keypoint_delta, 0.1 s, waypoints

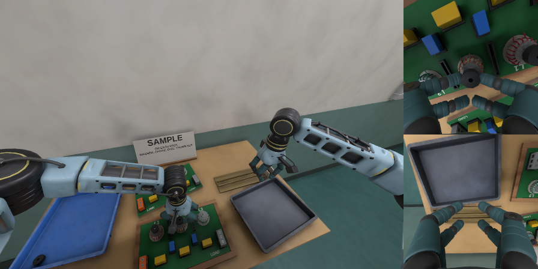R 231 412 324, 0 100 0, -96 0 -28, 24, tips 19 -20 131, 19 20 131, -19 20 131, -19 -21 131. L -77 549 231, 0 100 0, -100 0 9, 19, tips 19 18 108, 19 -18 109, -19 -9 104, -19 9 104. Base. Camera 588, 0 58 81, 100 0 0

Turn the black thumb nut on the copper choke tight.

R500500500500500500500500500t500500500i500500500m500499500r500500500 L513499494523501515476501483t500494497i500509494m500501500r500500500 B500500500
